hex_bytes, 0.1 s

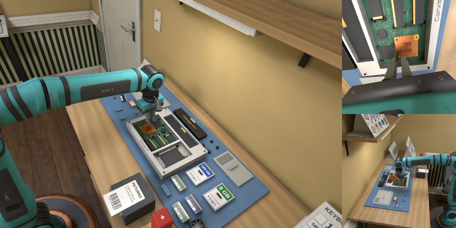R -42 678 705, 0 100 0, -78 0 -63, 13. Base. Camera 743, 6 67 74, 100 -8 0

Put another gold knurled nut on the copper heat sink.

8057FE81E7FF80082BEA7800800800
